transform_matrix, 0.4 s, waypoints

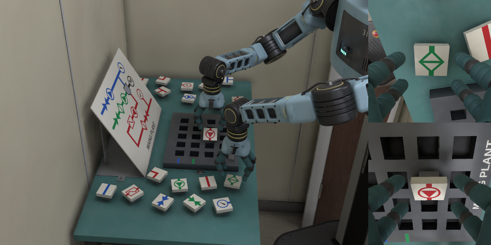R 459 -261 861, 0 0 -100, -92 40 0, 53, tips 19 -35 131, 19 34 131, -19 34 131, -19 -34 131. L 477 -10 848, 0 0 -100, 82 -57 0, 53, tips 19 35 131, 19 -35 131, -19 -35 131, -19 35 131. Base. Camera 983 1032 1808, -26 -79 -56, -95 32 -1
right matrix: -0.399 -0.917 -0.001 0.459 -0.917 0.399 -0.002 -0.261 0.003 0.000 -1.000 0.861; gripper: 0.053; thumb: 0.019 -0.035 0.131; index: 0.019 0.034 0.131; middle: -0.019 0.034 0.131; ring: -0.019 -0.034 0.131
left matrix: 0.569 0.822 0.000 0.477 0.822 -0.569 0.002 -0.010 0.002 -0.001 -1.000 0.848; gripper: 0.053; thumb: 0.019 0.035 0.131; index: 0.019 -0.035 0.131; middle: -0.019 -0.035 0.131; ring: -0.019 0.035 0.131
base: 0.000 0.000 0.000

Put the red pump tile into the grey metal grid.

right matrix: -0.395 -0.917 -0.060 0.460 -0.905 0.400 -0.143 -0.258 0.155 -0.002 -0.988 0.853; gripper: 0.054; index: 0.019 0.035 0.131; middle: -0.019 0.035 0.131; ring: -0.019 -0.035 0.131
left matrix: 0.578 0.816 -0.002 0.477 0.816 -0.578 -0.002 -0.009 -0.003 0.000 -1.000 0.848; gripper: 0.054; index: 0.019 -0.036 0.131; middle: -0.019 -0.036 0.131; ring: -0.019 0.035 0.132
